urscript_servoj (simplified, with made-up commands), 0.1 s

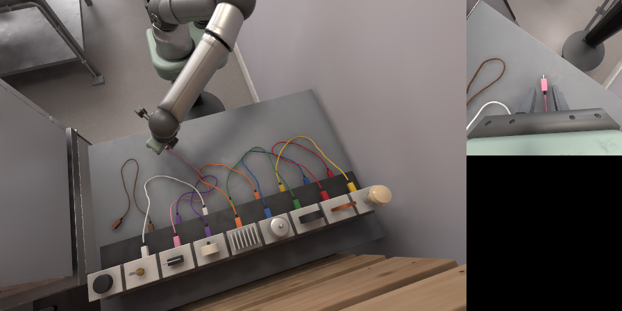R joints -40 58 -72 107 40 65 92, 472 -128 52, -26 -22 -94, -65 76 0, 32. Torso joints 470. Camera 873 6 804, -35 10 -93, 29 96 0
servoj([-0.6911, 1.0070, -1.2534, 1.8712, 0.6951, 1.1392, 1.6115])
rq_move(180)
set_torso([0.470])

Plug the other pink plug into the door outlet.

servoj([-0.6718, 1.0273, -1.2228, 1.8877, 0.7235, 1.1026, 1.6092])
